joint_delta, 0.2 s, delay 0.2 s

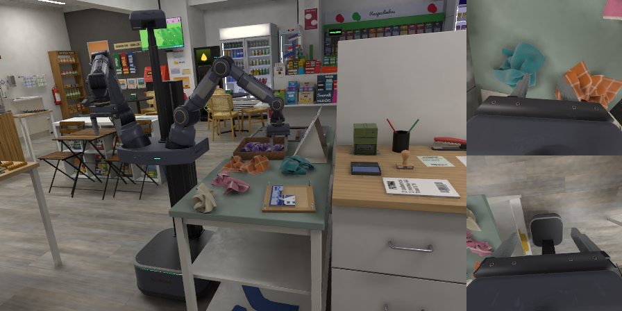R joints -47 35 -18 83 -7 74 34, 446 5 306, 0 0 -100, 0 -100 0, 110. L joints 79 26 -16 83 10 52 -86, 62 690 132, 0 0 -100, 19 -98 0, 57. Torso joints 558. Base. Camera 1598 993 576, -90 -32 -28, -31 95 -8

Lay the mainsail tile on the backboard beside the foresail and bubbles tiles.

R501502500498500500499500 L499500500500499500501500 B381488500
